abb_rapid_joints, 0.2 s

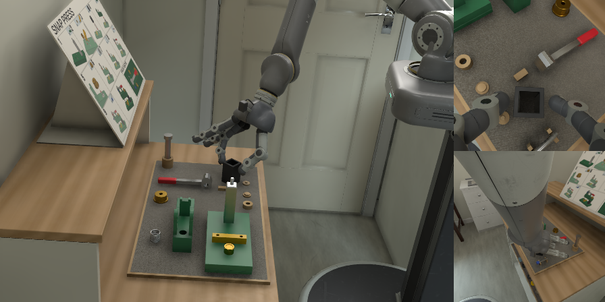R joints 38 58 42 127 14 -11 5, 540 147 829, 32 48 -82, 86 -51 3, 48, tips 0 -37 176, 30 122 159, 0 35 178, -30 124 157. Torso joints 812. Camera 389 1464 1546, 11 -88 -46, -98 -17 7
MoveAbsJ [38.2,58.3,42.4,127.4,14.3,-11.1,5.3], vmax, fine, tool0;
g_MoveTo 47.9;
Set_thumb [0.0,-36.6,175.8];
Set_index [30.3,122.1,159.4];
Set_middle [0.0,34.6,178.1];
Set_ring [-30.3,124.3,156.9];
Set_torso [811.7];

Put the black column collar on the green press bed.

MoveAbsJ [38.2,58.5,42.4,127.3,14.3,-11.2,5.2], vmax, fine, tool0;
g_MoveTo 38.2;
Set_thumb [0.0,-31.6,175.8];
Set_index [30.3,124.6,157.0];
Set_middle [0.0,29.6,178.1];
Set_ring [-30.3,123.8,156.9];
